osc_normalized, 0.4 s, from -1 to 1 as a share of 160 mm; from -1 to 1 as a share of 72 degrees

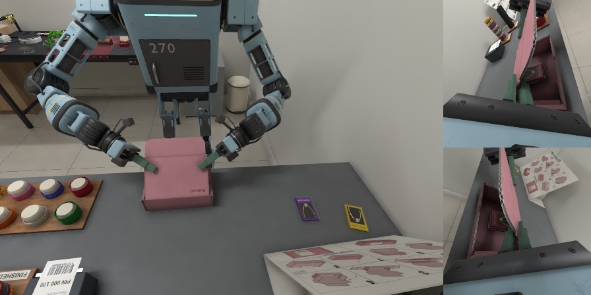R 521 -71 888, 41 82 -41, 68 3 73, 7. L 520 82 888, 41 -82 -40, -69 1 -73, 6. Base. Camera 941 86 1374, -71 9 -69, 10 99 3

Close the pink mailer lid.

[-0.065, 0.001, -0.080, 0.002, -0.139, -0.002, 1.00, -0.062, 0.004, -0.076, -0.006, -0.133, 0.001, 0.59, 0.000, 0.000, 0.000]
